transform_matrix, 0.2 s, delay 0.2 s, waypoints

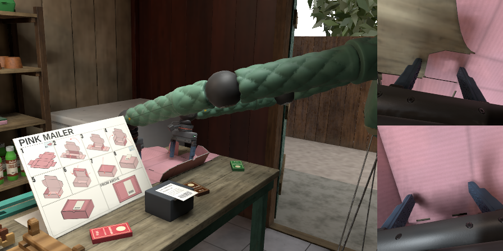R 876 242 26, 1 21 -98, 100 -6 -1, 100. L 988 446 15, -1 -7 -100, -6 -100 7, 67. Base. Camera 24 1490 538, 53 -81 -23, -83 -55 2
right matrix: 0.060 0.998 0.006 0.876 0.976 -0.060 0.210 0.242 0.210 -0.006 -0.978 0.026; gripper: 0.100
left matrix: 0.998 -0.058 -0.010 0.988 -0.059 -0.996 -0.069 0.446 -0.005 0.069 -0.998 0.015; gripper: 0.067
base: 0.000 0.000 0.000

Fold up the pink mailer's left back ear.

right matrix: 0.059 0.998 0.013 0.876 0.973 -0.060 0.221 0.242 0.222 0.000 -0.975 0.000
left matrix: 0.998 -0.058 -0.010 0.986 -0.059 -0.996 -0.070 0.445 -0.006 0.071 -0.997 0.013
